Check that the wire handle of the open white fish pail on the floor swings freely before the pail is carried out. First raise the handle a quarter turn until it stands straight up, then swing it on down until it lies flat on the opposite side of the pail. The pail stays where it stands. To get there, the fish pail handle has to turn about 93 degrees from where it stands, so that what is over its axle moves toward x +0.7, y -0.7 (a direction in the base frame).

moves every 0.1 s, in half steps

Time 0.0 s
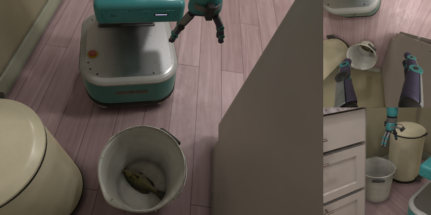C559 R528603364500600500599500512106t500437622i510562623m490562623e496512410

hold
R500504500
R500516500e500518500
R500534500e500536500
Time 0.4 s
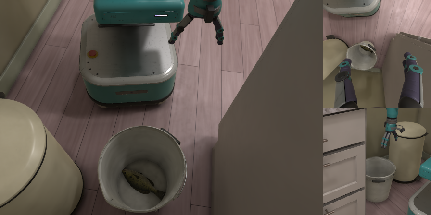C559 R528605364500600500599500512106t500437622i510562623m490562623e496513410

R500548500e500546500
R500556500e503546496
R500550500e503546496
R500544500e500544500
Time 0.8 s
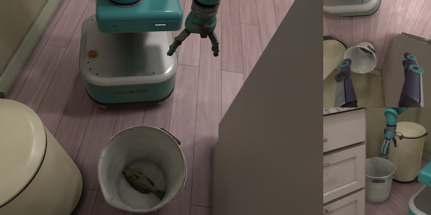C559 R528616364500600500599500512106t500437622i510562623m490562623e496523409

R500542500e500544500
R500542500e500542500
R500538500e498540501
R500528500e496538504
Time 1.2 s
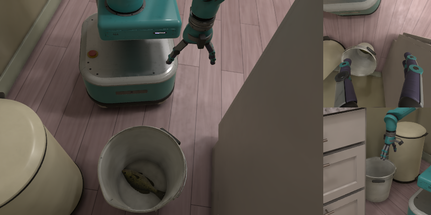C559 R528624364500600500599500512106t500437622i510562623m490562623e496532409

R500514500e496524504
hold
hold
hold
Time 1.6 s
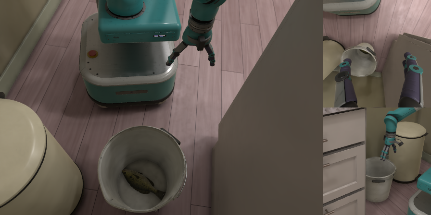C559 R528625364500600500599500512106t500437622i510562623m490562623e496535410

hold
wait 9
R495516489500490500500t500504500i500496500m500496500
R489536479500478500500t500512500i500488500m500488500
R483558466498470501500
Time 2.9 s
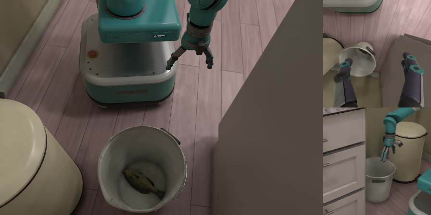C559 R527629362500600500598500519101t500442623i510557624m490557624e497536408

R480574461497464499500t500510499i500490499m500490499
R478584455497460499500t500507499i500490499m500490499
R478586455497460499500t500506500i500496500m500496500
R479586457496460500500t500504500
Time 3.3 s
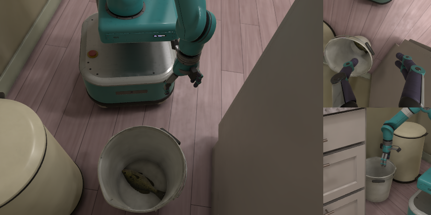C559 R523645353500600499589500545078t500453622i510545623m490545623e499544396

R479588457496460500500t500504502i500493501m500493501
R480590461496458500500t500498500i500497500m500497500
R482590464497458499500t500502500
R484590468497460499500t500512499i500492500m500492500
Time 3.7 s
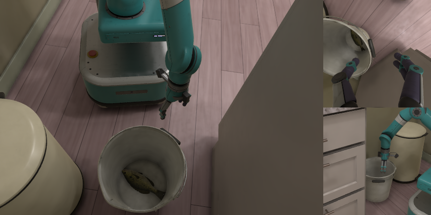C559 R519664345501600497572501569073t500454623i510542623m490542623e500557385

R486588471496462500500t500502500i500501500m500501500
R488574479496466500500t500506500i500495500m500495500
R491556487497472499500t500495500i500504500m500504500
R496536491498482501500
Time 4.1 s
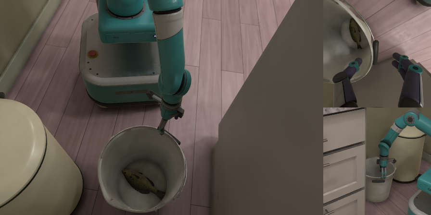C559 R516679340502600496553502585064t500460623i510539624m490539624e501569377

R497520495498490501500
hold
hold
hold
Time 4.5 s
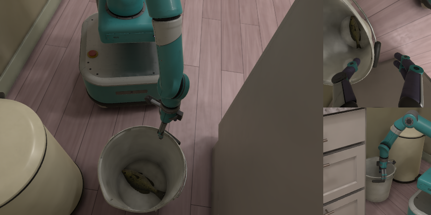C559 R516682339502600496549503587072t500456623i510542624m490542624e501571376

R500516500t500506494i500493491m500493491
R499532498t500510489i500489486m500489486
R496548497t500511486i500490487m500490487
R496556496t500509490i500491492m500491492
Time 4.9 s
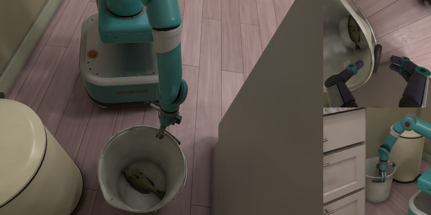C559 R516689339502600496549503587048t500468611i510530611m490530611e501576375

R493558495t500506495i500495497m500495497
R491554491t500505498i500496499m500496499
R489542487t500504500i500496500m500496500
R491530487t500502501i500495500m500495500
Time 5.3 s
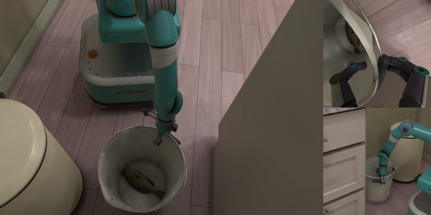C559 R514699337502600496549503587037t500474608i510526609m490525609e501586372

R492518488t500506499i500488498m500488498
R493512490t500509496i500485496m500486496
R495506494t500510496i500486496m500487496
Rt500498501i500507501m500507501
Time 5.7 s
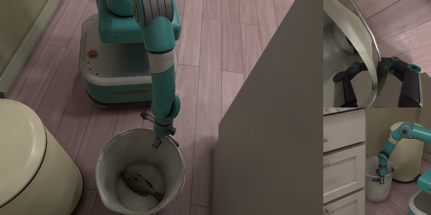C559 R512702335502600496549503587016t500482605i510512606m490512606e500589371

Rt500494503m500513503
Ri500511503m500514503
Rt500497501i500504501m500505501
R500488500m500499500
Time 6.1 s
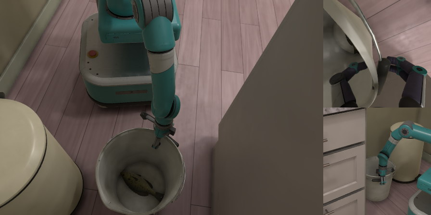C559 R512701335502600496549503587034t500475608i510523609m490525609e500589371

R500470500m500498500
R500446500
R499424498
R490406489
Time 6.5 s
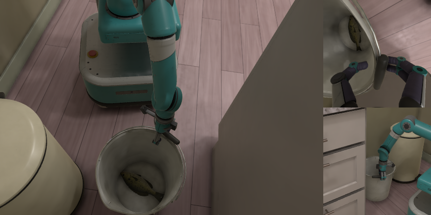C559 R512689335502600495549503587034t500475608i510524610m490523609e499580372

R480398478501502497500
R469400464499508494500i500499499
R458406452496512491500
R448418441495516489500
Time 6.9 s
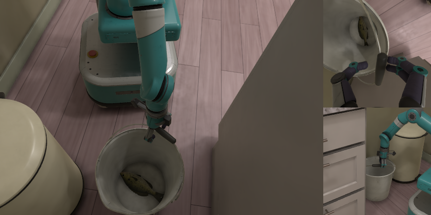C559 R505669327507600493555502584034t500475608i510524609m490523609e492566376

R439430432496520487500
R438446430495520485500i500498500
R441462435495520485500i500498500
R454480449496516488500
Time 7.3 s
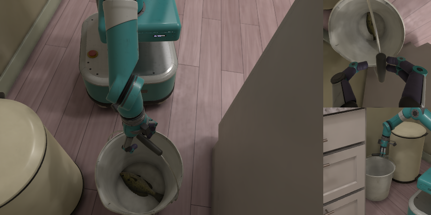C559 R493658313516598488566498575034t500475608i510523609m490524609e481565375

R469490464497512490500
R482496478497508495500
R490500489i500501501
hold
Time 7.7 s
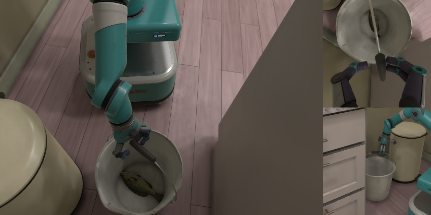C559 R490658309518597486569497572033t500475608i510523609m490523609e477567373

R499500498i500501500
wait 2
R494500492500498500500
R488500486
R489500487500498500500
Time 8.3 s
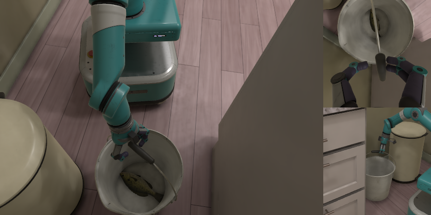C559 R489657308519597486569497573034t500475608i510523609m490524609e477569372

R491502491
R483506488497506499500
R471514486497512499500
R454530480496520497500
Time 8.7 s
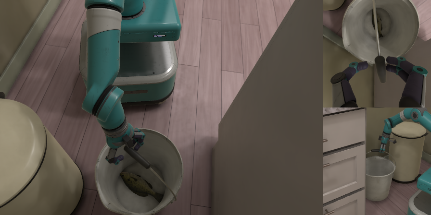C559 R485659305518597485571497570034t500475608i510523609m490523609e475571371

R441546476496528496500
R433564473493534495500
R430574472491534496500
R437582476492530497500
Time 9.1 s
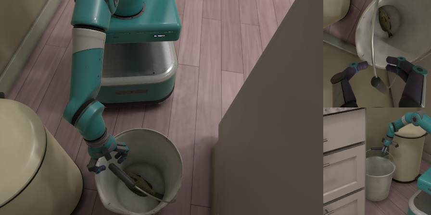C559 R472671300518596477585497553034t500475608i510523609m490523609e468581368

R448584481492526497500
R464578487495518498500
R479570488496510500500t500501500
R488560490
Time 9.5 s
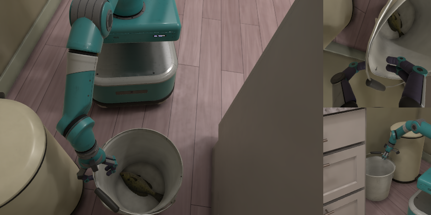C559 R464687296516595471591497541034t500475609i510523609m490523609e463596367

R495552494t500501499
R498542496
R500534500t500501499
R501530502
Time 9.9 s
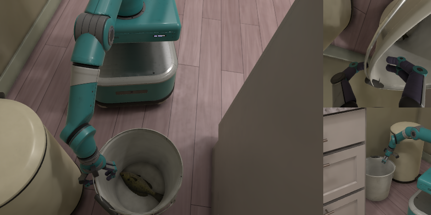C559 R463696296515594471591498541033t500476608i510523609m490523609e463607367

R501524502
R503514501
hold
R500500500
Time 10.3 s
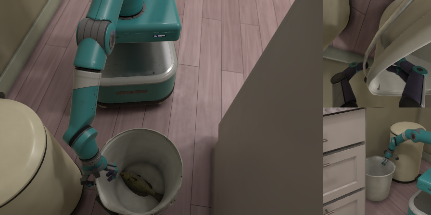C559 R463700296515594470591498541033t500476608i510523609m490523609e463611367

hold
Rt500496500i500504500m500504500
R495500498t500490504i500513506m500513506
R491496496t500486511i500519514m500519514
R492480497t500478513i500525512m500525512
R497460499t500473510i500526507m500526507
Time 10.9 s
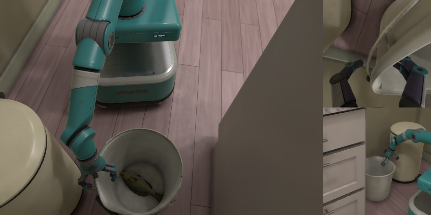C559 R462698295515594471591498541068t500461618i510543621m490543622e463610367

R501430506t500479505i500519502m500519502
R503410514t500486501
R503398523t500493499
R501400529i500501500m500501500
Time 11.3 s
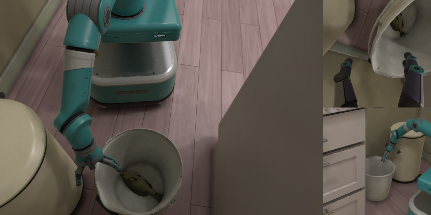C559 R462681298515594470591499541106t500438623i510562623m490562623e463589367

R501416529
R503440523t500499500
R502470513
R500490504
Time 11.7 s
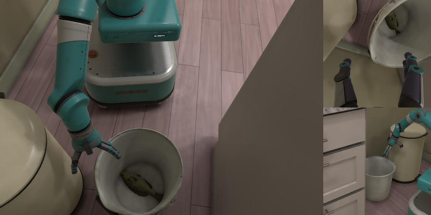C559 R462668303515594470591499541106t500436622i510563623m490563623e463575371

hold
R500500500
hold
hold
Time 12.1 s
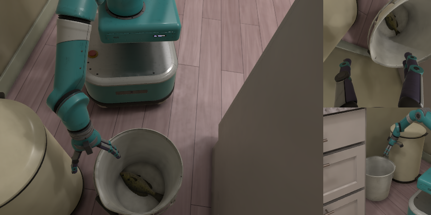C559 R462668303515594470591498541106t500436622i510563623m490563623e463575371

hold
hold
hold
hold
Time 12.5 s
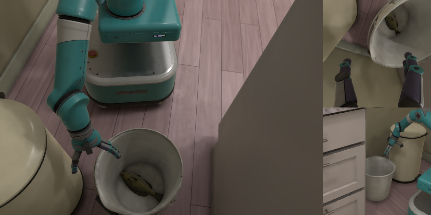C559 R462668303515594470591498541106t500436622i510563623m490563623e463575371

done
